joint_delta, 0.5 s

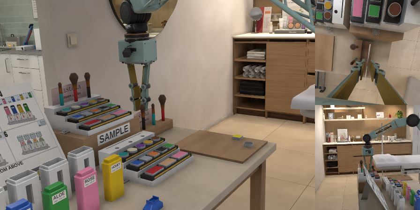R joints 16 53 63 0 65 -107, 979 -275 107, 1 0 -100, 100 1 1, 20. Torso joints 36. Camera 93 798 455, 58 -77 -25, -81 -59 -5

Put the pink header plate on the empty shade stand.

R499508514497476502482
